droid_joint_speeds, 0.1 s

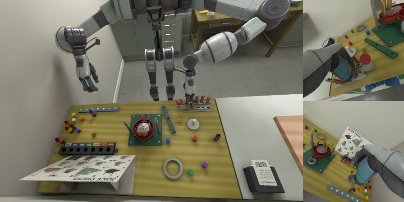R joints 39 68 -17 130 60 -89 43, 540 -351 347, 1 0 -100, 100 0 1, 41, tips 21 27 153, 34 89 154, 9 88 155. L joints 94 57 -121 134 25 -72 103, 491 195 87, 0 0 -100, -99 -12 0, 8, tips 21 -38 153, 23 -78 155, 8 -54 93. Torso joints 571. Base. Camera 1045 54 899, -55 -12 -82, -2 99 -13

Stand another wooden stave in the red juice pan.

[0.00, 0.00, 0.00, 0.00, 0.00, 0.00, 0.00, 0.66, 0.000, 0.000, 0.000, 0.000, 0.000, 0.000, 0.000, 0.000, 0.000, 0.00, 0.00, 0.00, 0.00, 0.00, 0.00, 0.00, 1.00, 0.000, -0.009, 0.000, 0.005, 0.012, 0.001, 0.000, 0.000, 0.000, 0.000, 0.000, 0.000, 0.00]
